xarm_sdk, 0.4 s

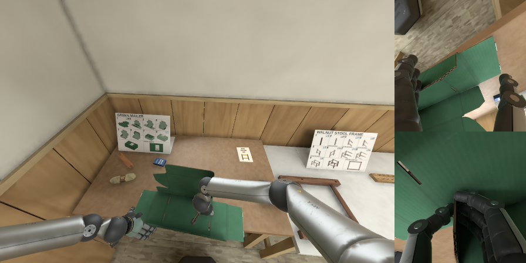R 415 -44 802, 20 -12 -97, 56 83 2, 0, tips 0 -15 145, 23 0 142, 0 1 145, -23 1 146. L 340 281 864, 35 -3 -94, 65 73 22, 126, tips 0 76 145, 23 -75 147, 0 -74 146, -23 -75 147. Base. Head 0 43. Camera 136 4 1661, 73 0 -68, 0 -100 0
right.set_servo_cartesian([414.8, -43.5, 802.0, 179.0, 13.6, 145.5])
right.set_gripper_position(0)
right.move_thumb(0.0, -14.9, 144.6)
right.move_index(23.0, -0.1, 142.4)
right.move_middle(0.0, 1.3, 145.3)
right.move_ring(-23.0, 0.6, 146.1)
left.set_servo_cartesian([339.9, 280.7, 863.9, 167.0, 16.1, 134.6])
left.set_gripper_position(850)
left.move_thumb(0.0, 75.6, 145.3)
left.move_index(23.0, -74.5, 146.8)
left.move_middle(0.0, -74.2, 146.5)
left.move_ring(-23.0, -74.6, 146.7)
base.move(0.0, 0.0, 0.0)
head.move(0.1, 42.9)

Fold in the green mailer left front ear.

right.set_servo_cartesian([410.2, -49.2, 791.0, 179.8, 14.5, 146.4])
right.move_thumb(0.0, -1.5, 139.1)
right.move_index(23.0, -4.6, 143.3)
right.move_middle(0.0, -3.5, 143.1)
right.move_ring(-23.0, -4.7, 143.5)
left.set_servo_cartesian([331.0, 318.2, 845.1, 174.7, 12.4, 152.4])
left.move_thumb(0.0, 75.7, 145.2)
left.move_index(23.0, -73.7, 146.6)
left.move_middle(0.0, -74.0, 147.3)
left.move_ring(-23.0, -74.3, 146.7)
base.move(0.0, 0.1, 0.0)
